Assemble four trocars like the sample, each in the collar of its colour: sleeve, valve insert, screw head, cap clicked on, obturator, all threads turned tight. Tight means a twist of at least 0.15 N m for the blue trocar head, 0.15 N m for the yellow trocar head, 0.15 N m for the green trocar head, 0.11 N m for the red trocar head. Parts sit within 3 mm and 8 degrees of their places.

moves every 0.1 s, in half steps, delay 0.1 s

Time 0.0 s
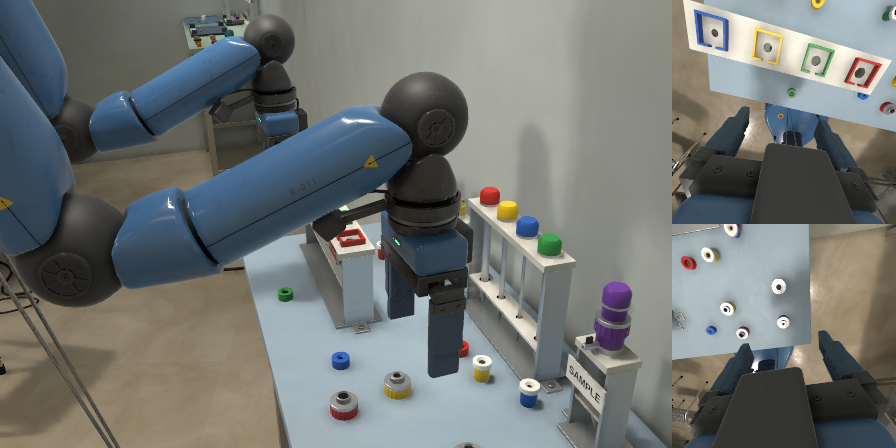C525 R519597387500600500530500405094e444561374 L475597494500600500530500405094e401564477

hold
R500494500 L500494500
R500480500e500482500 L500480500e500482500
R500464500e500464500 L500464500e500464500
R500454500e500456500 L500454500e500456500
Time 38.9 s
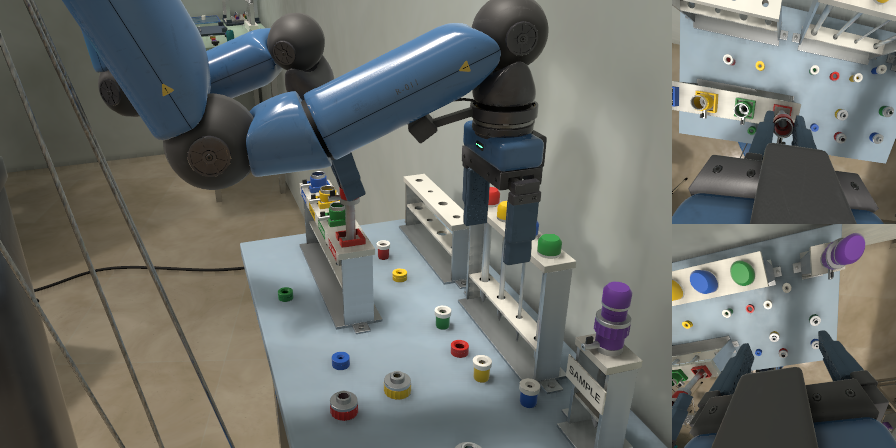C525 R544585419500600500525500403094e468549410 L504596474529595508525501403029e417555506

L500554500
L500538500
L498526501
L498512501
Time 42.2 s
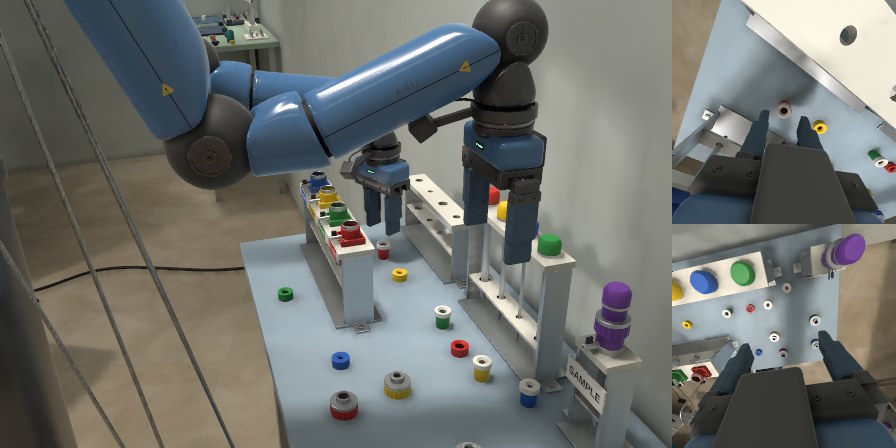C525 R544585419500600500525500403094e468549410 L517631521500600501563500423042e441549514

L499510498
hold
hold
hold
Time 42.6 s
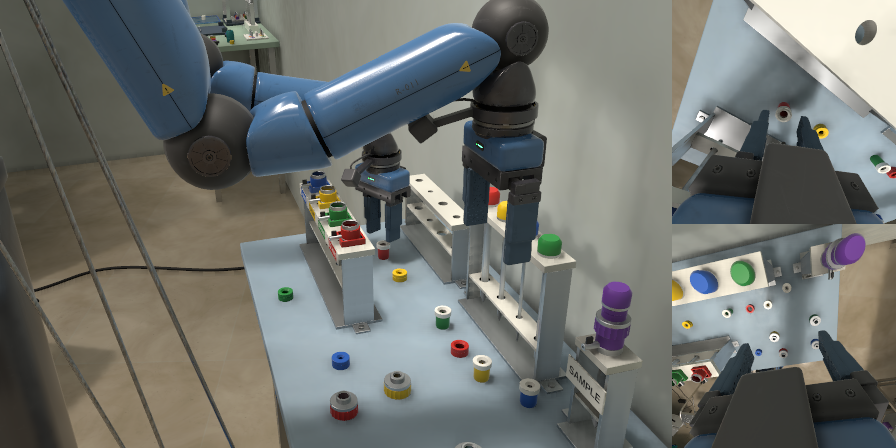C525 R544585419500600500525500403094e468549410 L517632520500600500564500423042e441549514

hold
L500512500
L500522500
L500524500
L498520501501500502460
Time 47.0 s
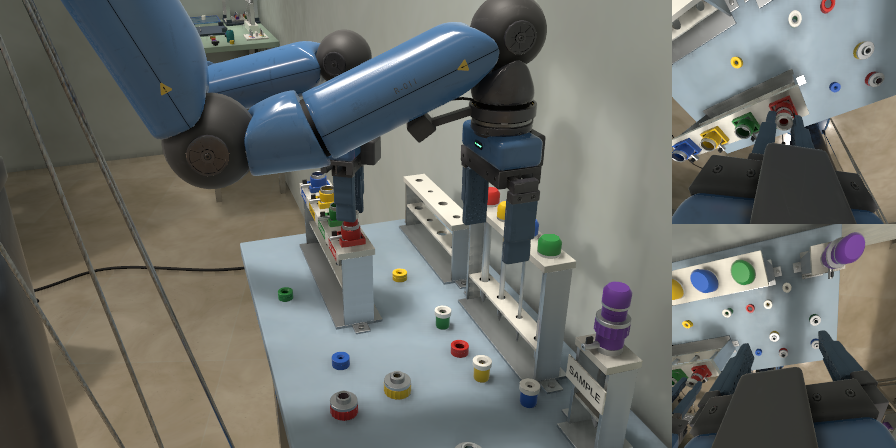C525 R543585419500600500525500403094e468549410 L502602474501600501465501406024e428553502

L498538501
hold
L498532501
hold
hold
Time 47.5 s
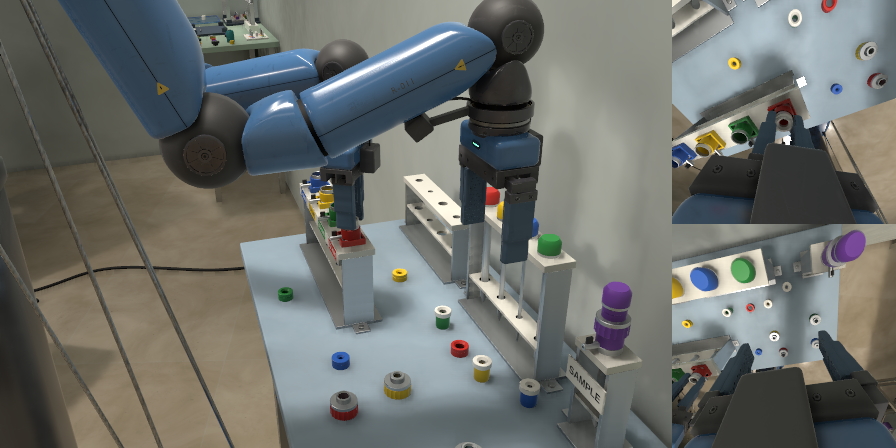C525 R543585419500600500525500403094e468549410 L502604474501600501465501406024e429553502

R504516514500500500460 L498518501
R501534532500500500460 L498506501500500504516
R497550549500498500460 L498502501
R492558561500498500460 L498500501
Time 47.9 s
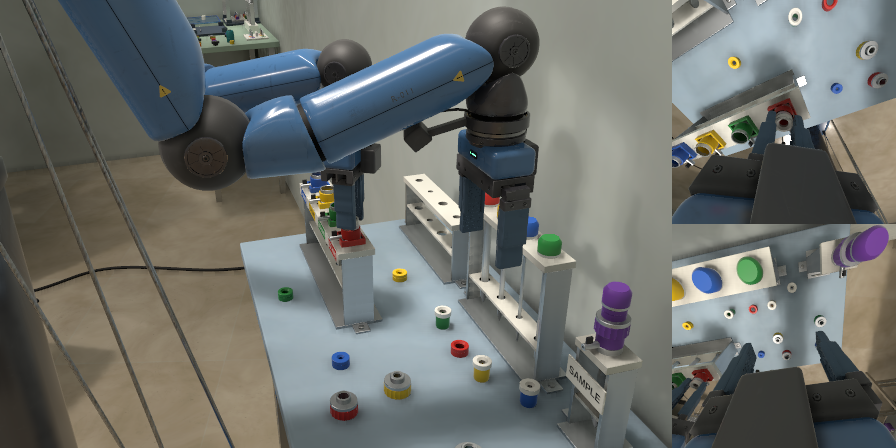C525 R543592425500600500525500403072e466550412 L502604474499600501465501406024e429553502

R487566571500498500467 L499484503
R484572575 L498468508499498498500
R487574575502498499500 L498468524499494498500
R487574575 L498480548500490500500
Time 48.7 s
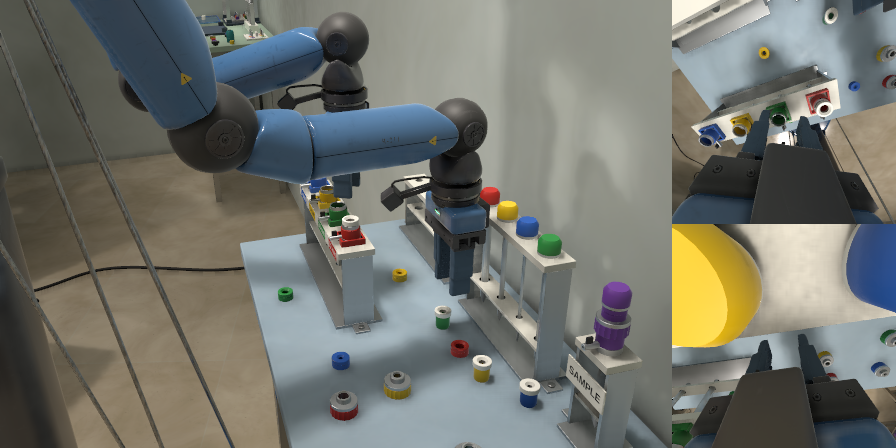C525 R537624457500600500528500404039e468548423 L502596495499600500476500403040e425554508

R495550538502498499500 L496494605500486500500
R498536515 L495492604502486499500
R500520504 L496492603502486499500
R500506500 L497494604502486499500
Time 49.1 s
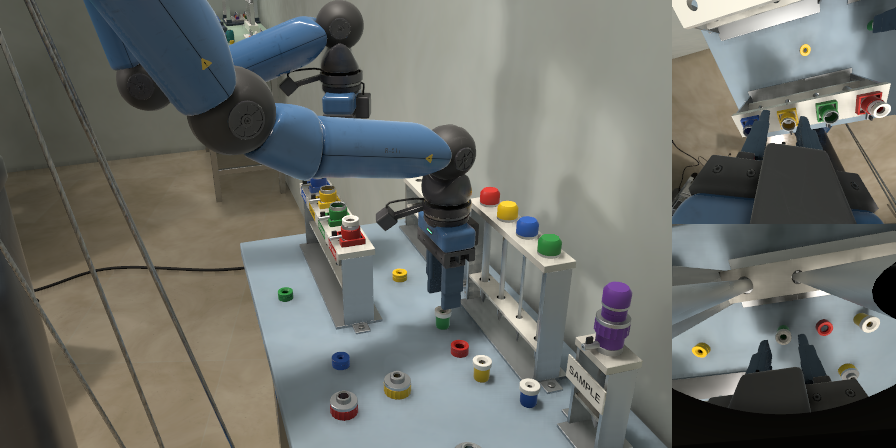C525 R537632462500600500529500404039e471545426 L500595518500600500487500401040e423554512

L497494604503486501500
L497492604501486502500
L498492606500486500500
L497494607502486499500
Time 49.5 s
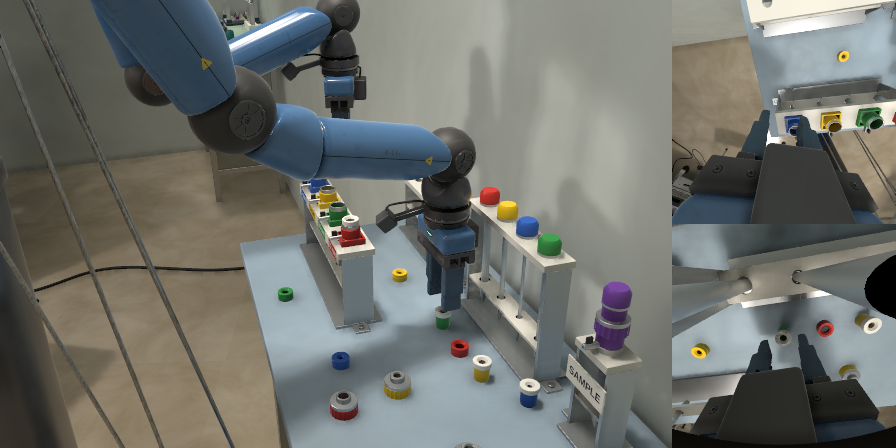C525 R537632462500600500529500404039e471545426 L500593541499600499497499400040e426553517

L497494607502486499500
L497492604501484502500
L497492604501484502500
L498492602502486499500
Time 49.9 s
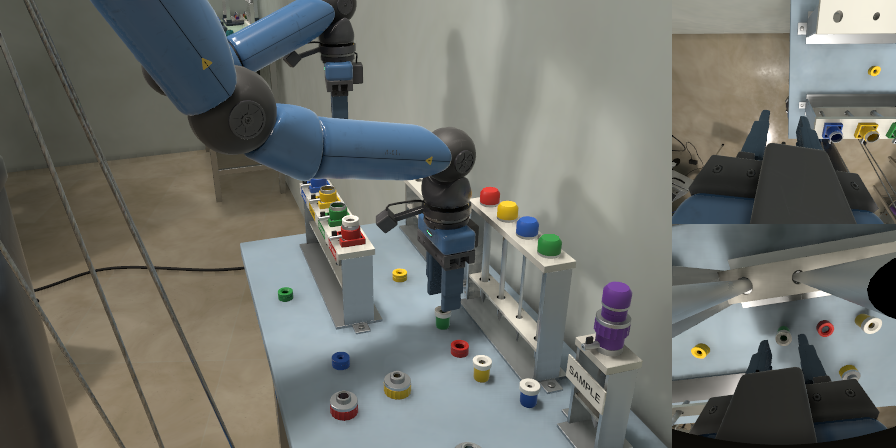C525 R537632462500600500529500404039e471545426 L499592565499600499509499400040e432551525

L497492593502488499500
L497494581502490499500
L498496559502492499500
L498496536500494500500
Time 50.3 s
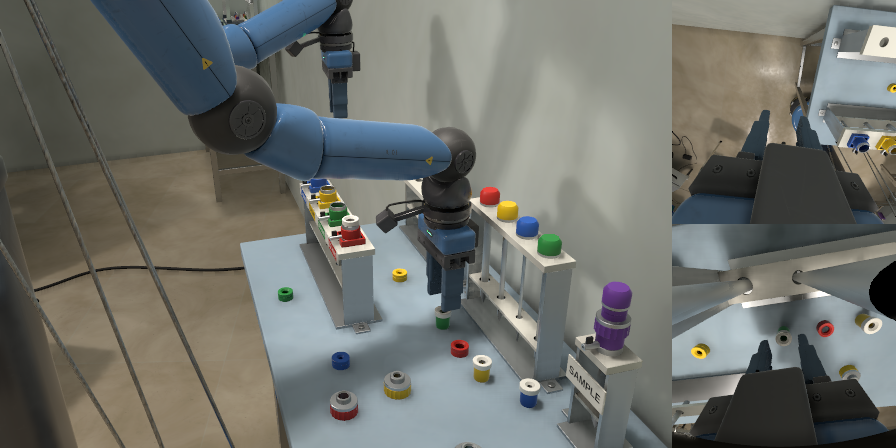C525 R537632462500600500529500404039e471545426 L498591582500600500517500401040e436548534

L499498514
L500498504
hold
hold
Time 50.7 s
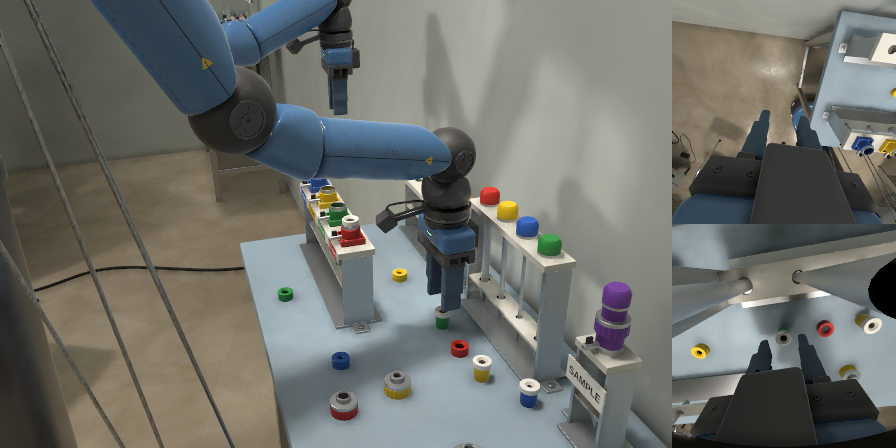C525 R537632462500600500529500404039e471545426 L498591585500600499518499402040e437547535

R500512500
R498524501
R498526501
R501520502500500500460
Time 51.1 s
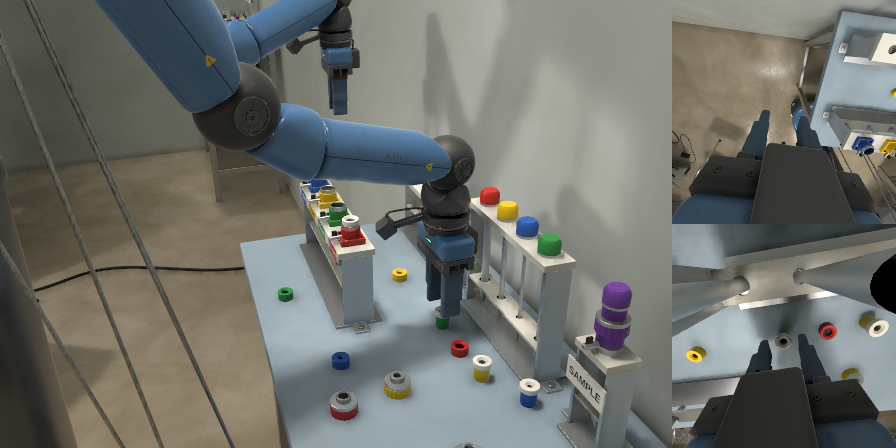C525 R536637462500600500529500404039e473544427 L498591585500600499518500402040e437547535

R500512500
R500506500
hold
hold
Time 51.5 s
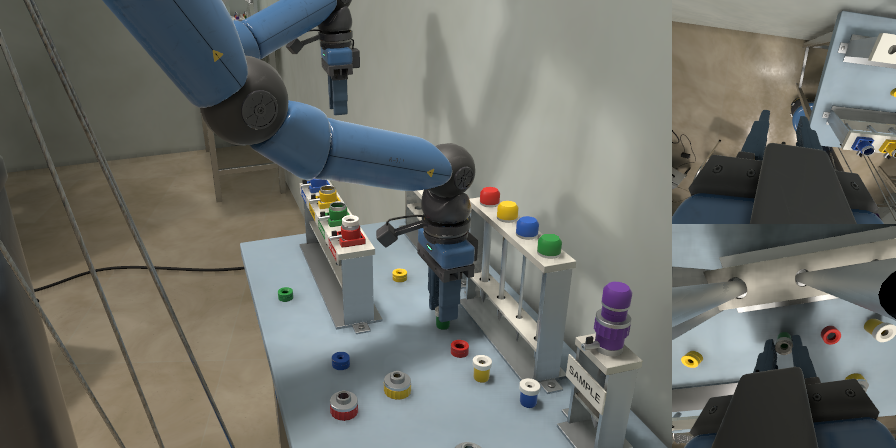C525 R537638463500600500529500404024e474543428 L498591584500600500518500402040e437547535

hold
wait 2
R498480501500496500500
R497456502500490500500
R490432506500482500500
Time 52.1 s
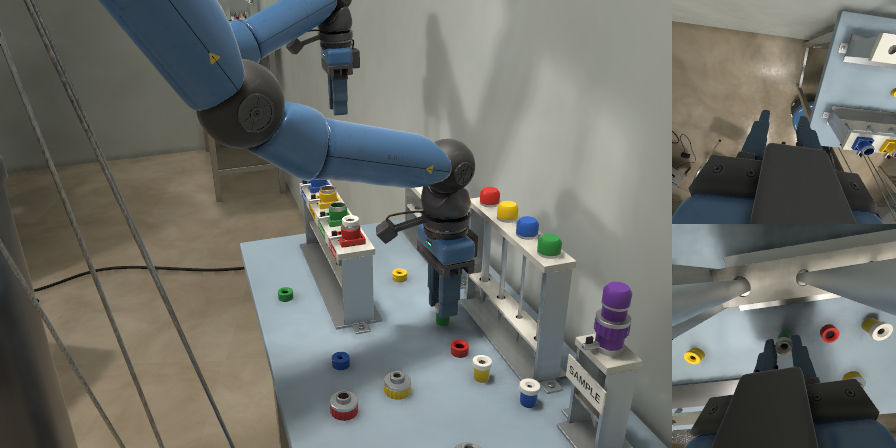C525 R536634463500600500532500405024e471545427 L498591585500600499518500402040e437547535

R479414515500478500500
R463410527500474500500
R450414537500472500500
R437426547499472503500
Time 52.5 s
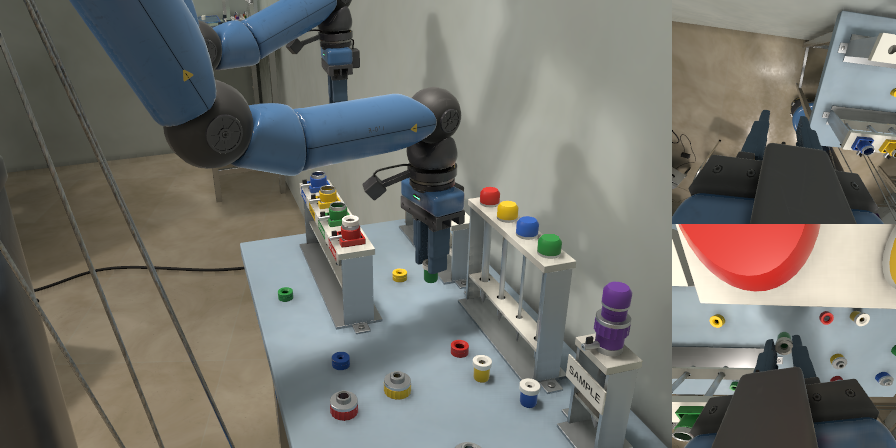C525 R529615468501600501549500413024e462549424 L498591584500600499518500402040e437547535

R428436555499472503500
R426442559500474500500
R423446558500474500500
R423446558501474502500
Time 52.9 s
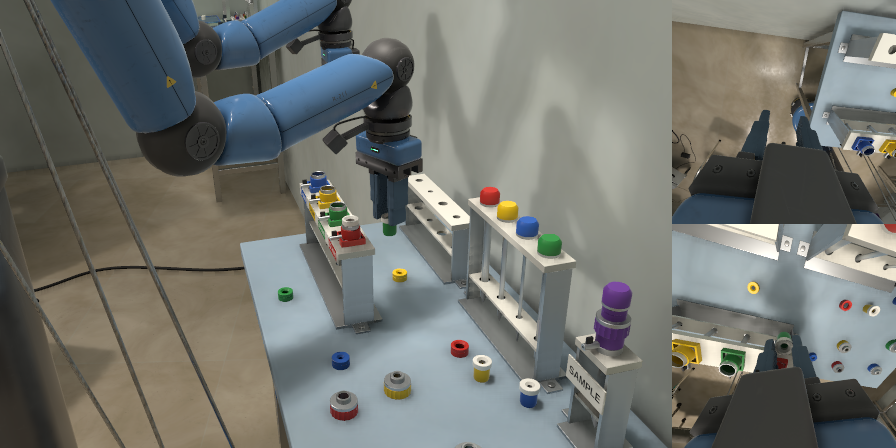C525 R513602480501600500566500425024e455551426 L498591585500600499518500402040e437547535

R426448556499476503500
R439458546499480503500
R454472537501484502500
R469494523500486500500
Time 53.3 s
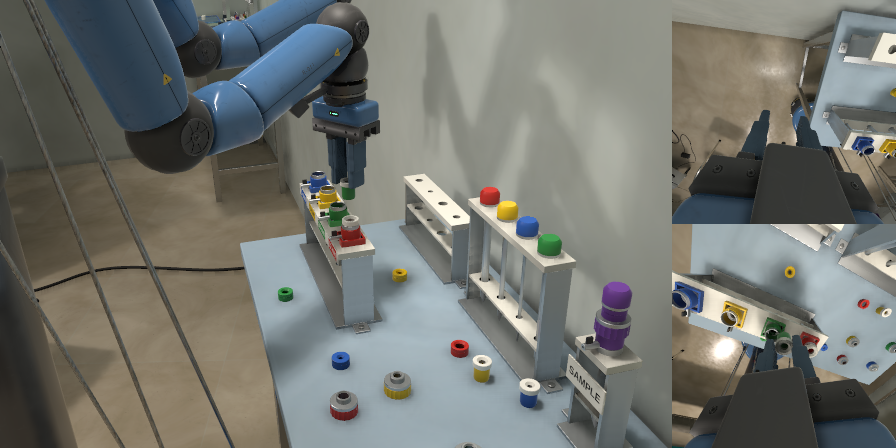C525 R500592491500600500577500436024e452551429 L498591585500600499518500402040e437547535

R484512512500488500500
R495514503
hold
hold
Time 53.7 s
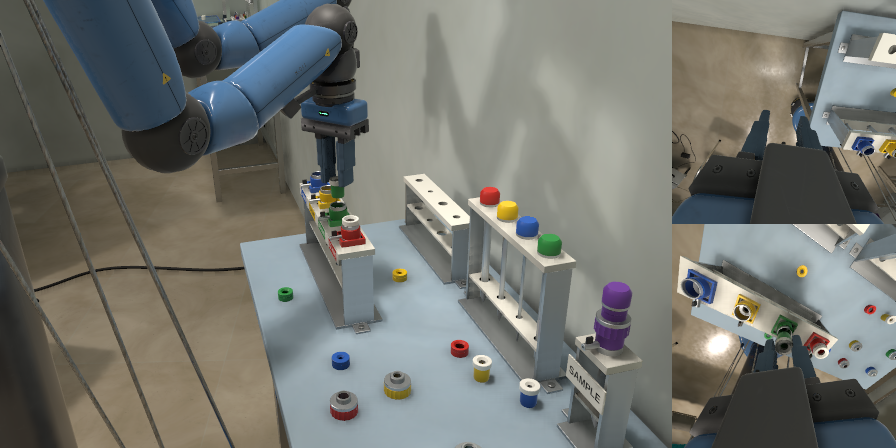C525 R498594492500600500580500440024e451551429 L498591584500600499518500402040e437547535

hold
hold
R499510498
R499522498
R499526498
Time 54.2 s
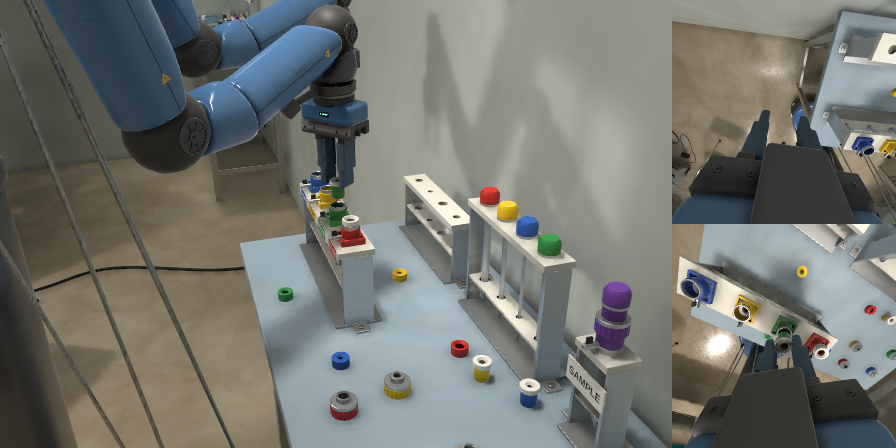C525 R498596492500600500580500440024e451551429 L498591585500600499518500402040e437547535

R499526498
R500530500
R500536500
R499544498
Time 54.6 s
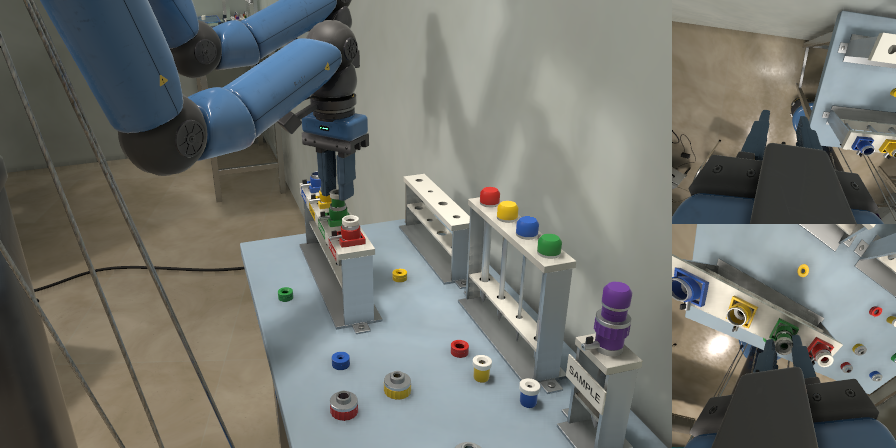C525 R498601492500600501580500440024e450551428 L498590584500600500518500402040e437547535

R499548498 L503502501
R501538497
hold
hold
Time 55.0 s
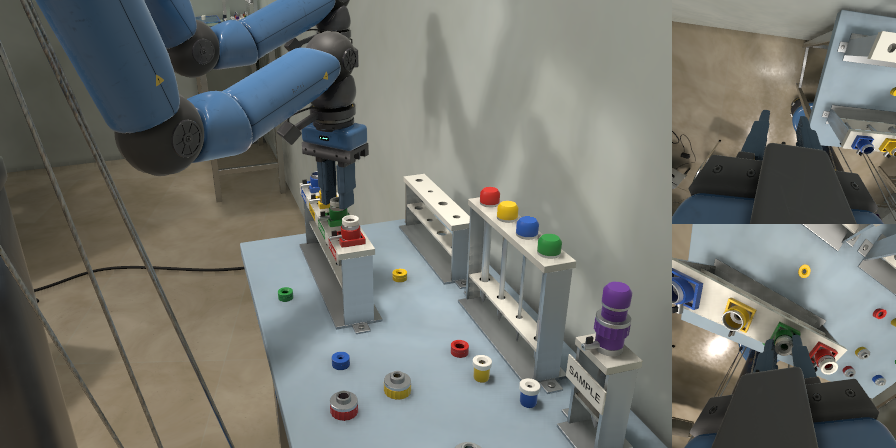C525 R497604492501600501580500440024e450551428 L497590584500600500518500402040e437547535

hold
R501518497
R499504498497502502516
R499502498
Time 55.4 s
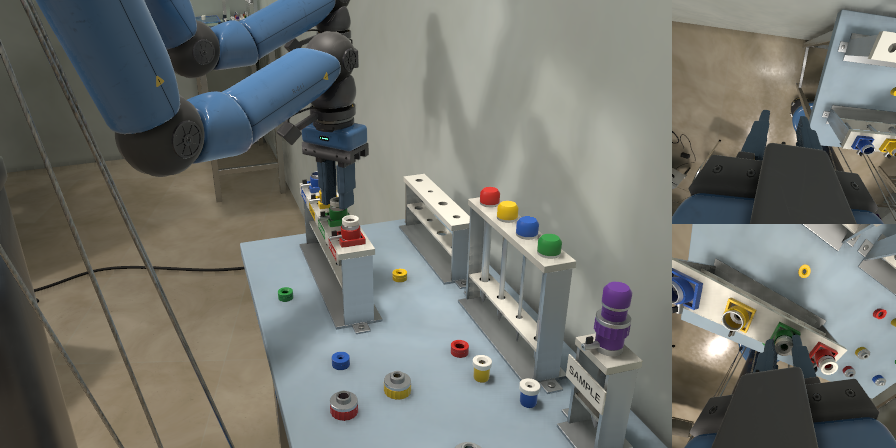C525 R497604492500600500580500440024e450552428 L498591584500600499518500402040e437547535

R499500498
hold
hold
hold
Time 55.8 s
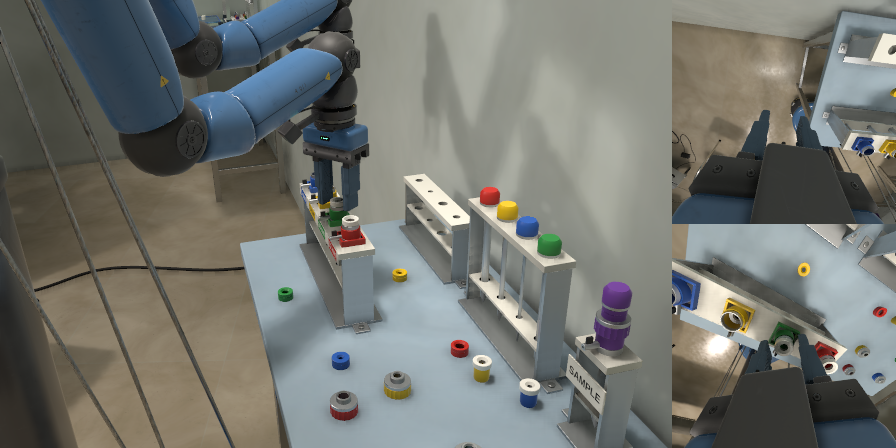C525 R497604492500600500579500439040e450552428 L498591584500600499518500402040e437547535

R500496500
R503482498500502500500
R506470494500504500500
R515472482502508499500
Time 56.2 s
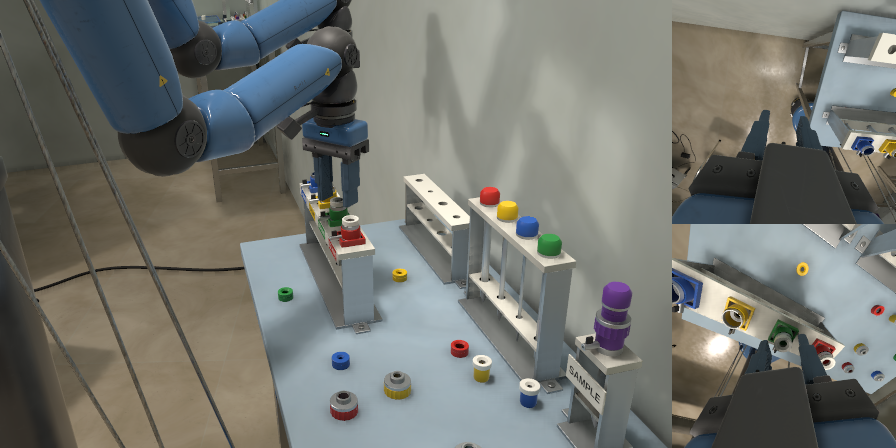C525 R498600491500600500579500438040e450552428 L498591584500600499518500402040e437547535

R528482465500510500500
R543494444500514500500
R555502428500516500500
R561504419500518500500
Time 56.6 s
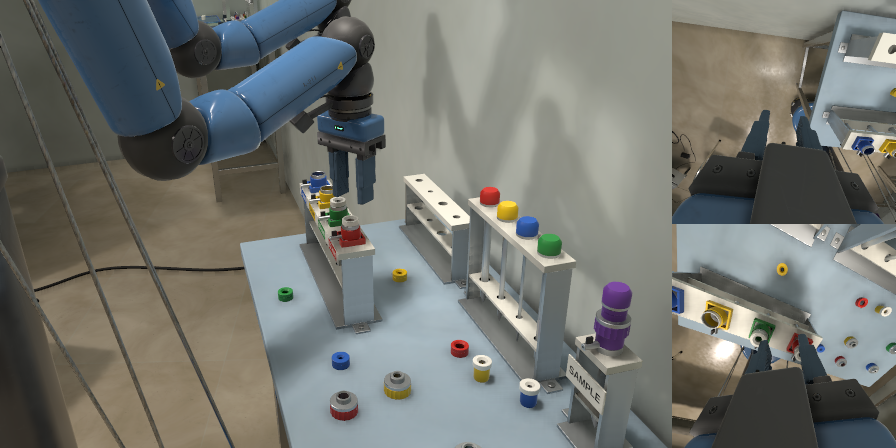C525 R507598480500600500572500431040e451552424 L498591584500600499518499402040e437547535

R564502417500518500500
R564502417500518500500
R564504417497518499500
R564504417497520499500
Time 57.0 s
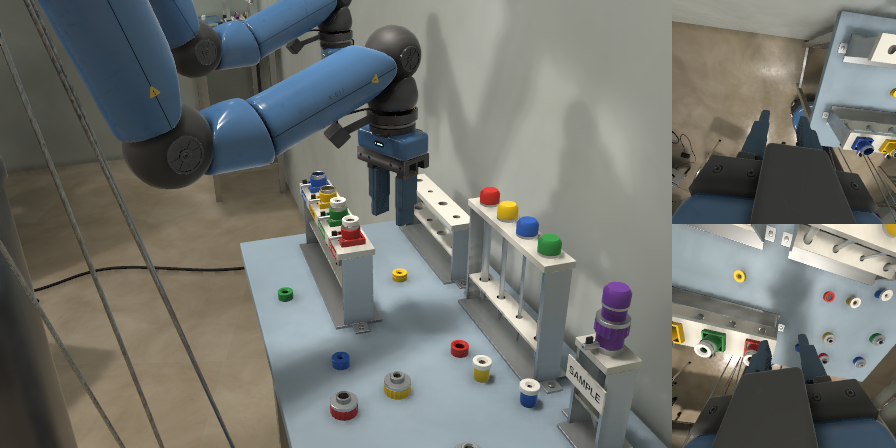C525 R521599462500600500562501421040e455552419 L498591584500600499518500402040e437547535

R563506418500520500500
R564516420500520500500
R562528421499522498500
R556544427499524498500
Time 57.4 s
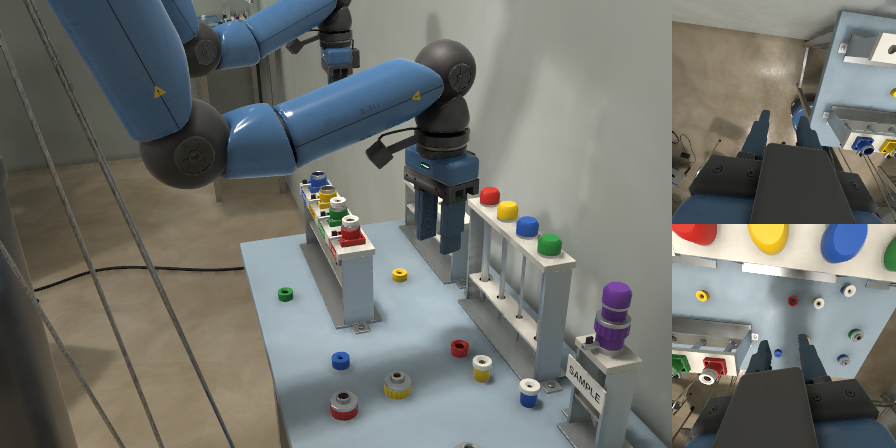C525 R535603444499600501548501412040e461551416 L498591584500600499518500402040e437547535

R550560435499524498500
R540576450499524498500
R529588464499524498500
R517586478499522498500
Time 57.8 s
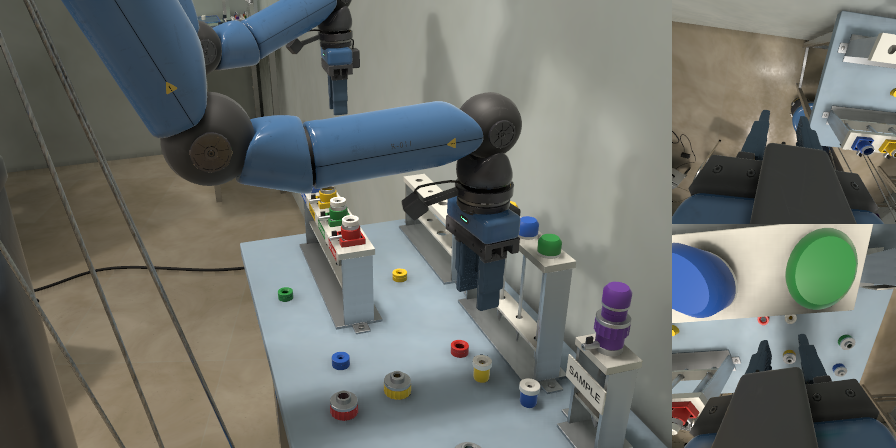C525 R544619432499600501531501405040e468549414 L498591584500600500518500402040e437547535

R508576490499518498500
R502556499499510498500
R498536501500506500500
R501516502
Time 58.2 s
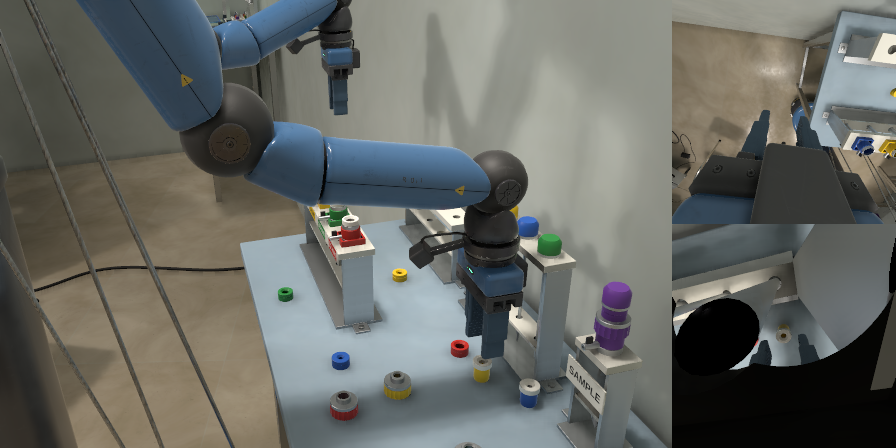C525 R545632431499600500522500402040e472547414 L498591584500600499518500402040e437547535

R501504502
hold
hold
hold
R497512499
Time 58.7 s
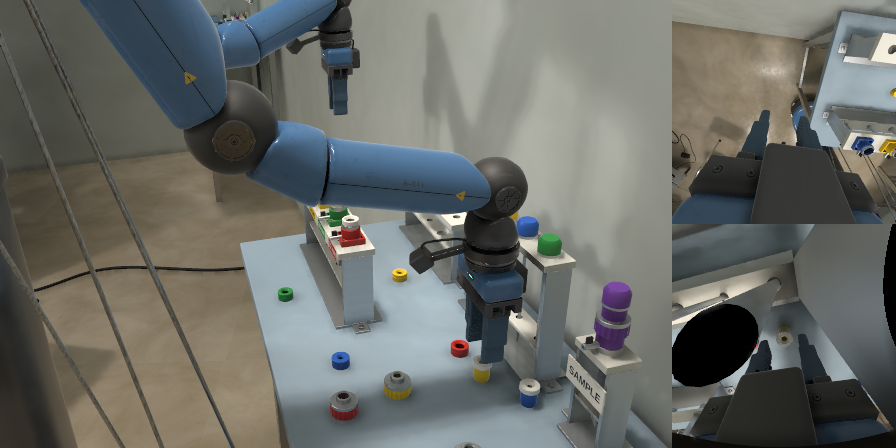C525 R546632431500600500522500402040e472547415 L498591584500600499518500402040e437547535

R497524499
R500526500
R500522500499500498460
R500512500
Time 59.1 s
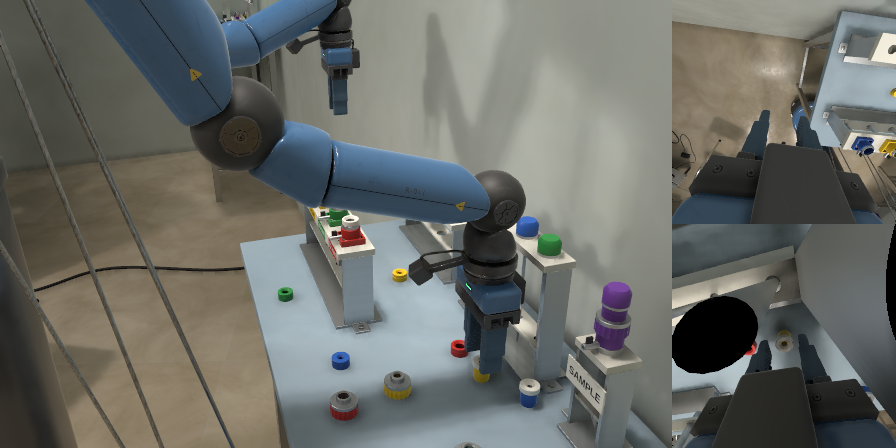C525 R545638431500600500522500402040e474546415 L498591584500600499518500402040e437547535

R500506500
hold
hold
hold
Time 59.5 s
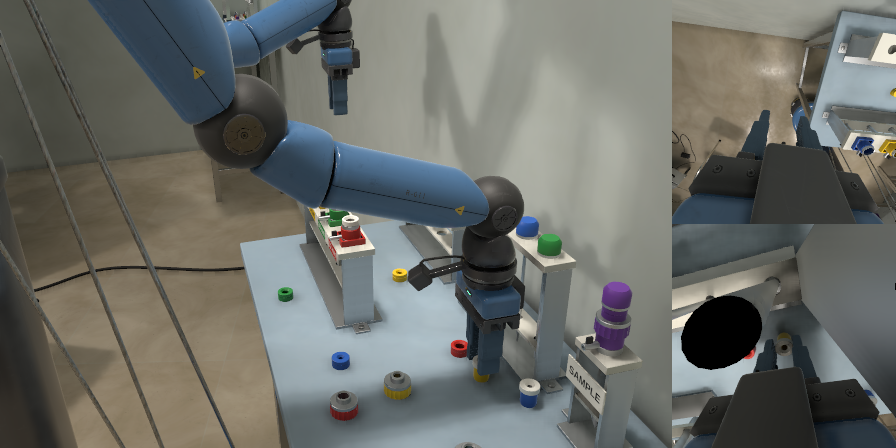C525 R545639431500600500522500402024e475546415 L498591584500600499518500402040e437547535

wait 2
R497478502500498500500
R493456509500494500500
R483444526500488500500
R469440546500482500500
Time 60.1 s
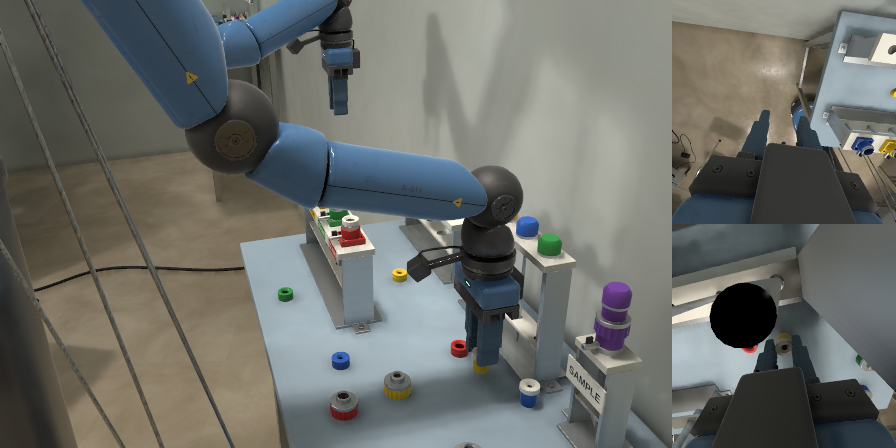C525 R544632432501600500525500403024e469548415 L498591584500600499518500402040e437547535

R457442565500480500500
R449448578501480502500
R447452583501478502500
R446452584501478502500
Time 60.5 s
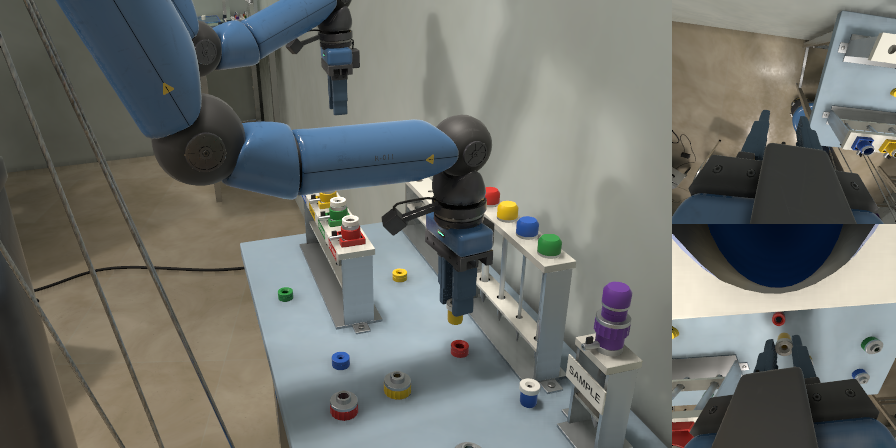C525 R535620447501600500539500408024e460551418 L498591584500600499518500402040e437547535

R446450584501480502500
R447450583500480500500
R446450584500478500500
R444452582501478502500
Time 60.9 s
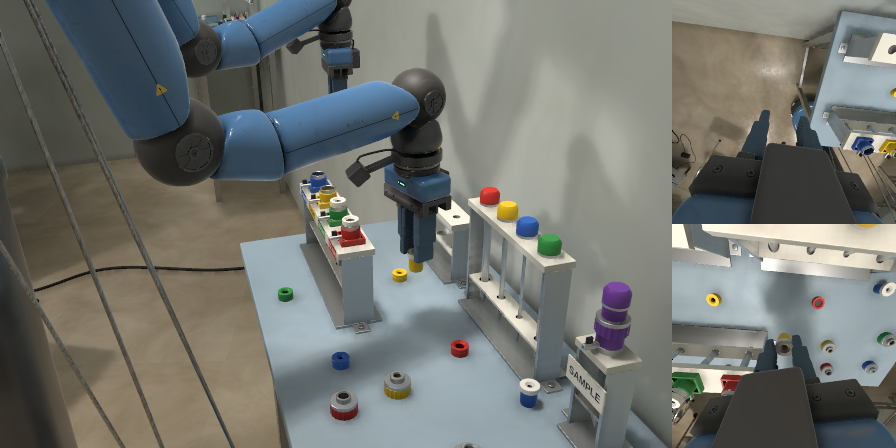C525 R523609465501600500553499416024e456552422 L498591584500600500518500402040e437547535

R447450583501480502500
R447450583501480502500
R447450583501480502500
R447452583501480502500
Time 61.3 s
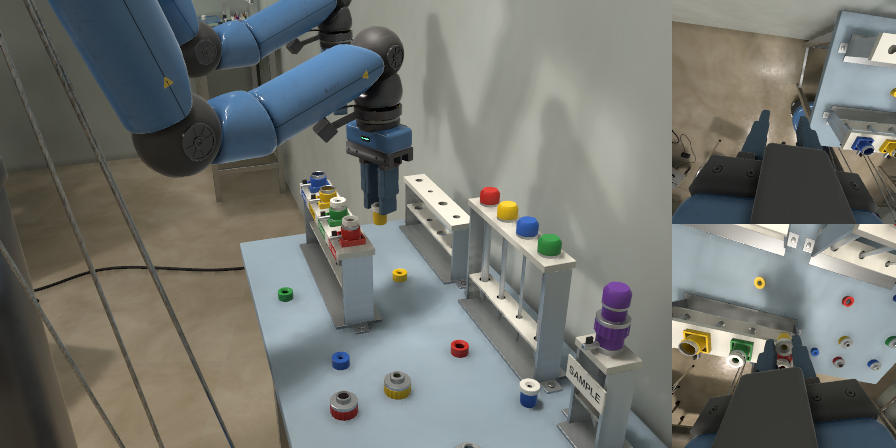C525 R511598483500600500566500425024e455550428 L498591584500600500518500402040e437547535

R447450583500478500500
R446452581500478500500
R451464574501480502500
R459482564501480502500
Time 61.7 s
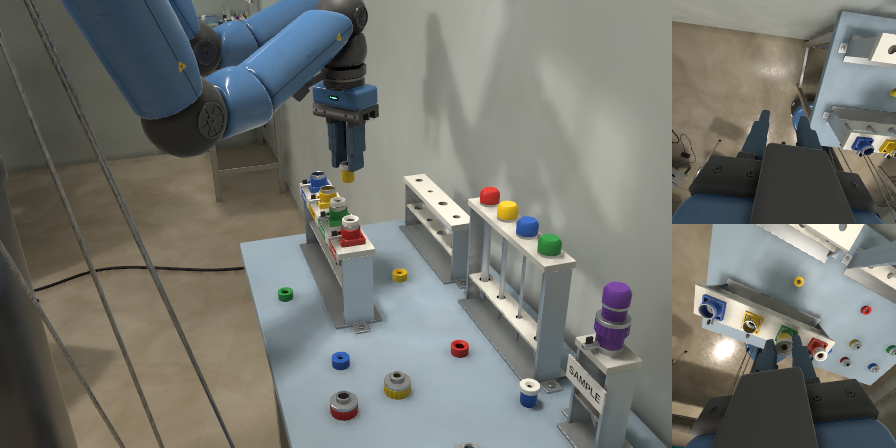C525 R499588501500600500578500437024e455547438 L498591584500600500518500402040e437547535

R471512545500482500500
R481536527502484499500
R491538512503488501500
R497528502500492500500
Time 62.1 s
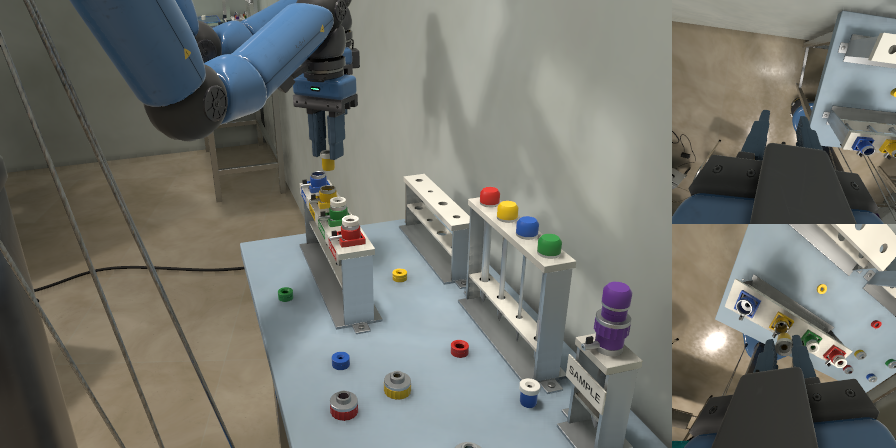C525 R493592510500600500585500448024e454546442 L498591585500600499518500402040e437547535

R500514500500496500500
R500504500
hold
hold
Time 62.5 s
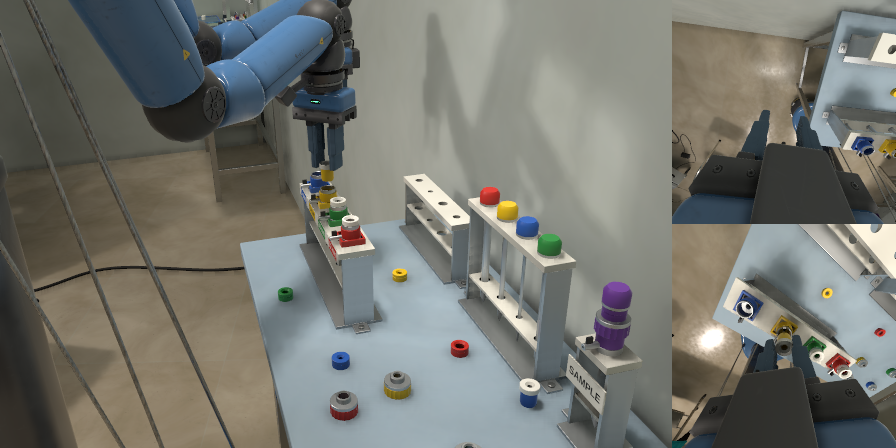C525 R493594511500600500586500450024e454546441 L498591584500600499518500402040e437547535

hold
R499510498
R499522498499500498500
R499526498
R500526500
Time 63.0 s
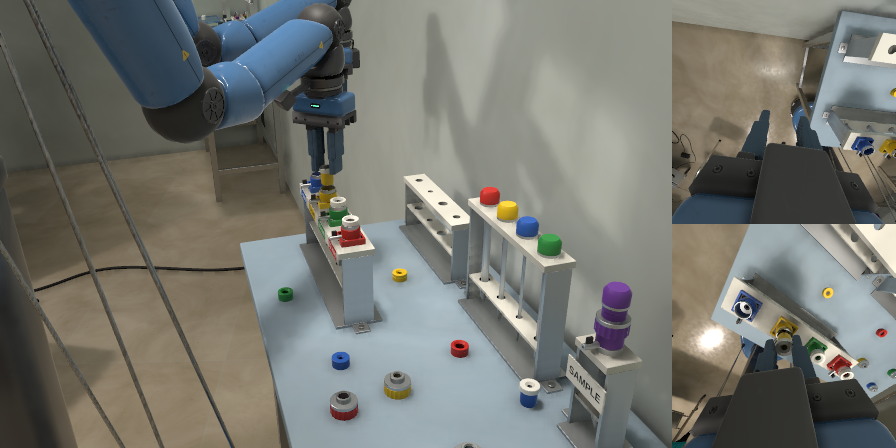C525 R493598510501600500586499450024e454546441 L498591584500600499518500402040e437547535

R500530500
R500536500
R499546498
R501552497
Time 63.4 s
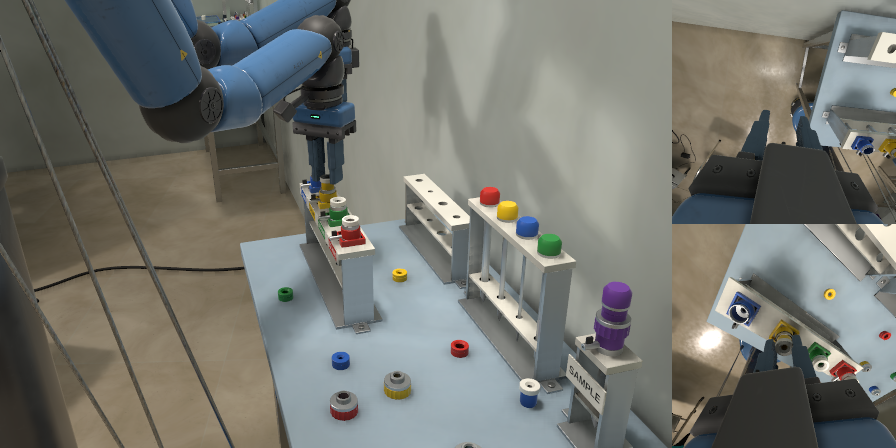C525 R493601511501600500586499450024e454546441 L497590584500600500518500402040e437547535

R501546497
R501534497
hold
hold
R501518497
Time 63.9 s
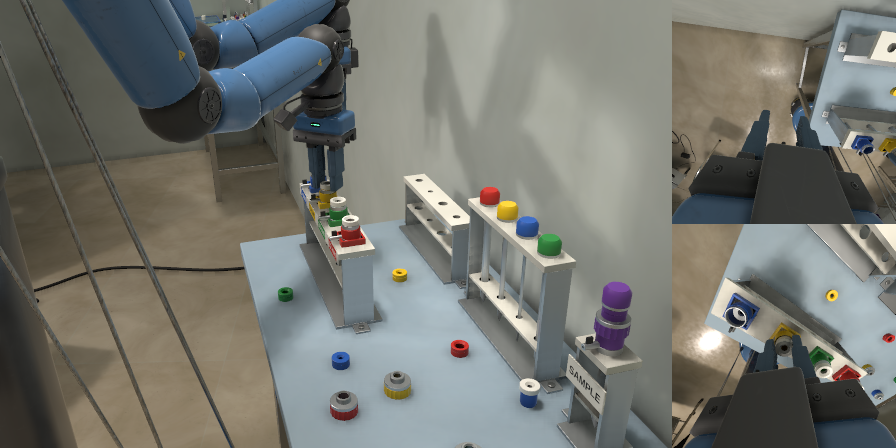C525 R493604511501600501586499450024e454546441 L497590584500600500518500402040e437547535

R501504497498500501516
R499502498
R499500498
hold
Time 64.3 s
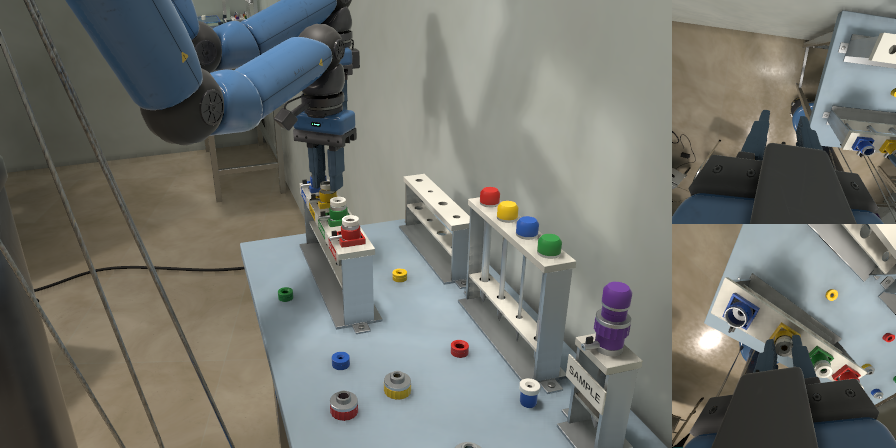C525 R493604511501600500586499450024e453547441 L498591585500600499518499402040e437547535

hold
hold
hold
hold
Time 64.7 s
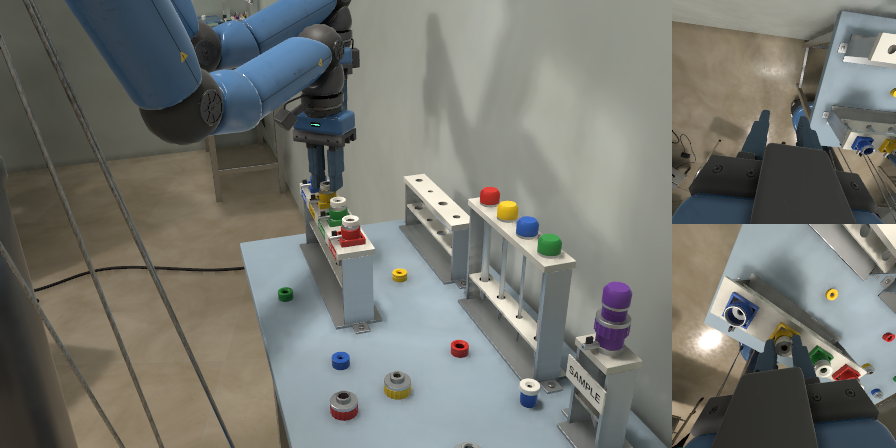C525 R493604510501600500586499450024e453547441 L498591584500600500518500402040e437547535

hold
hold
R500496500
R502478499502502499500
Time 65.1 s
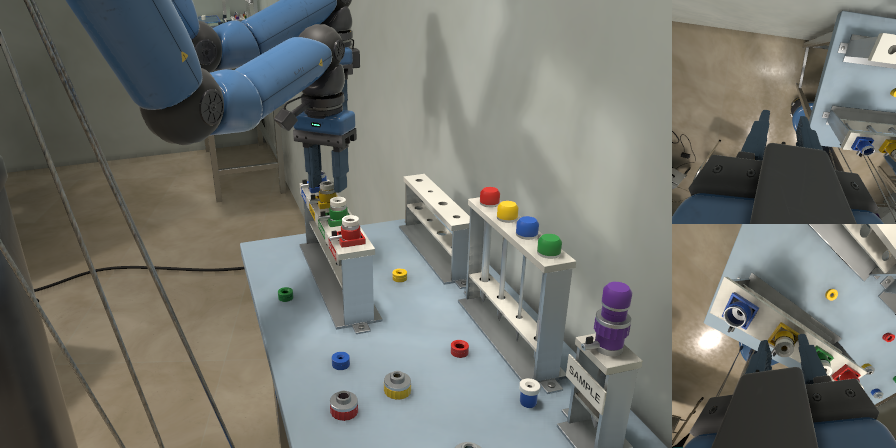C525 R493604510501600500586499450040e453547441 L498591584500600499518500402040e437547535

R502460496503504498500
R510450485503510498500
R520452472505516497500
R536474451507516496500
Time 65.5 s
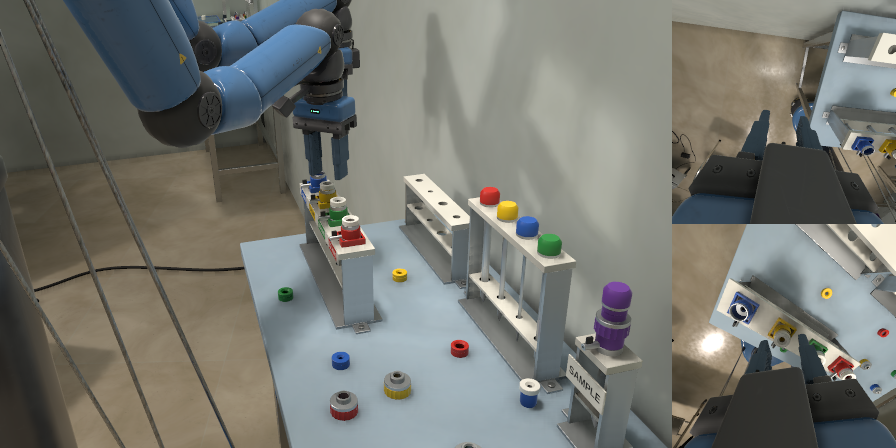C525 R495595508502600503583499445040e453548438 L498591585500600499518499402040e437547535

R547502434507516496500
R556520422505518497500
R559528416504518495500
R559534416506516494500
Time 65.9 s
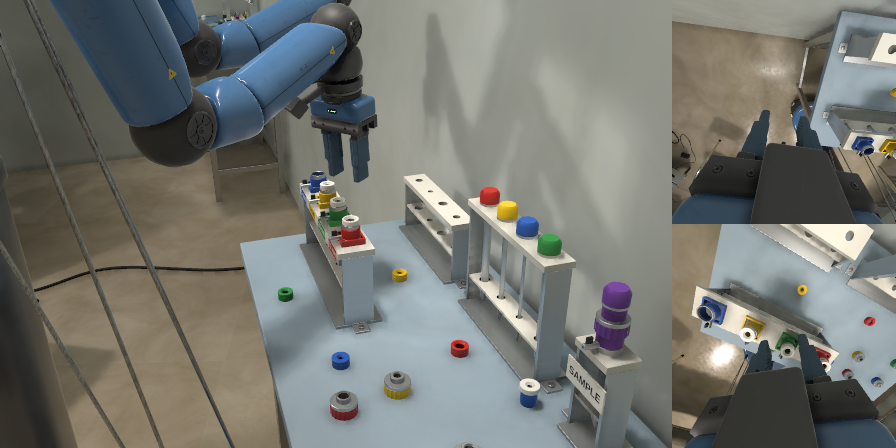C525 R506596493506600507575500434040e452551427 L498591584500600499518499402040e437547535

R559534416506516494500
R561532415505518492500
R561532415505518492500
R561532415505518492500
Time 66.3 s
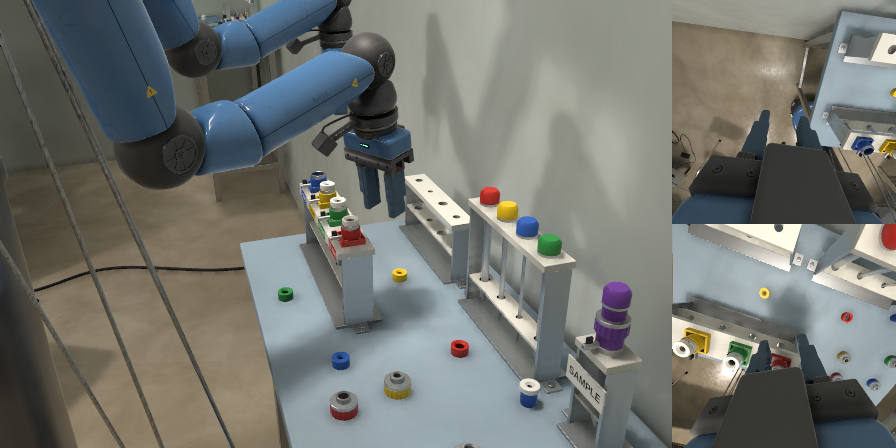C525 R519603475511599510566500425040e450553418 L498591584500600499518499402040e437547535

R560532413503516493500
R560532413503516493500
R561532415505518492500
R561532415505518492500
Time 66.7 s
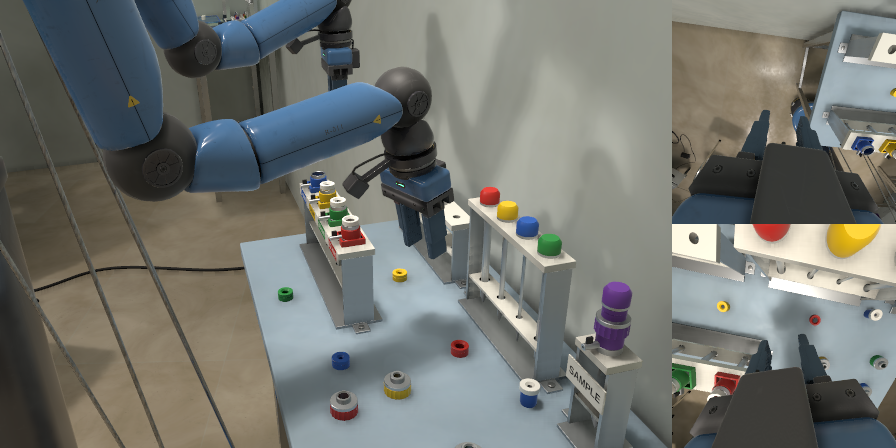C525 R533610455517598512556501417040e451554413 L498591584500600499518500402040e437547535

R561532415502518492500
R561532415502518492500
R561532415502516492500
R561532415502516492500
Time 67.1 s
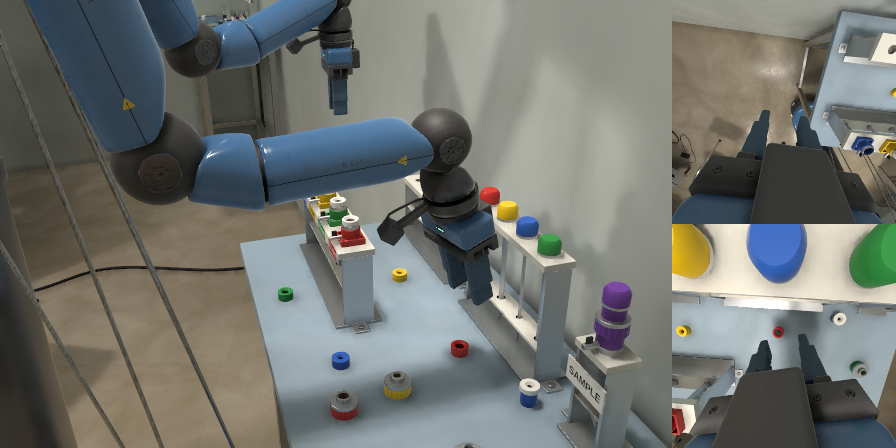C525 R546618436524596512544500410040e455553411 L498591584500600499518500402040e437547535

R560532417503518493500
R550538432503516493500
R537546452500514493500
R520542474500512493500
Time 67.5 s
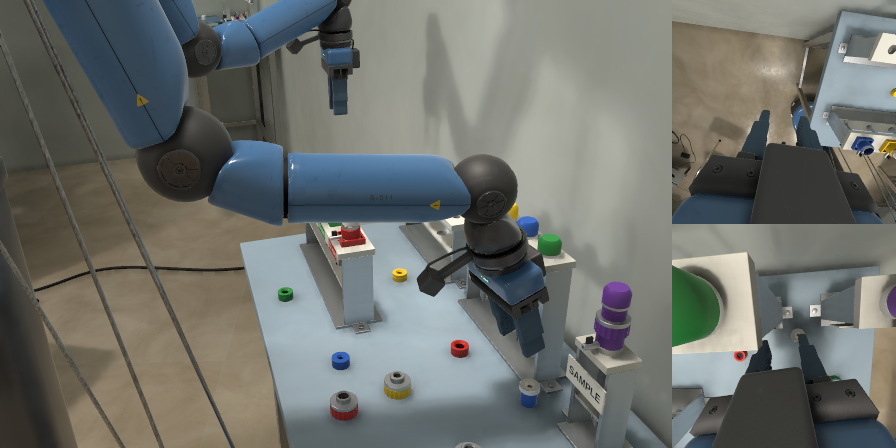C525 R558626420530595512533501406040e463551408 L498591584500600499518500402040e437547535

R507532491
R502516499
R500504500500502500500
hold
